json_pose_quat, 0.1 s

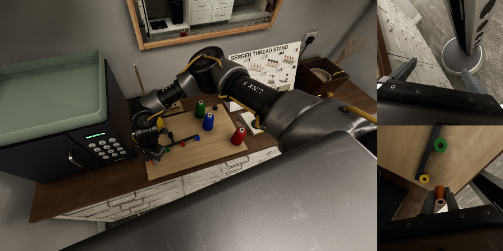R 401 31 955, -11 12 -99, -72 -69 0, 25. L 123 202 909, -9 -66 -74, -57 65 -51, 110. Base. Head -22 57. Camera 115 -25 1620, 50 -20 -84, -37 -93 0
{"right": {"position": [0.401, 0.031, 0.955], "rotation": [0.035, -0.917, 0.390, 0.078], "gripper": 0.025}, "left": {"position": [0.123, 0.202, 0.909], "rotation": [0.145, 0.266, -0.895, 0.327], "gripper": 0.110}, "base": [0.000, 0.000, 0.000], "head": [-0.383, 0.997]}

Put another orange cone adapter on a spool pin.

{"right": {"position": [0.404, -0.016, 0.985], "rotation": [0.034, -0.920, 0.382, 0.078], "gripper": 0.000}, "left": {"position": [0.123, 0.202, 0.910], "rotation": [0.145, 0.266, -0.895, 0.326]}, "head": [-0.381, 0.997]}
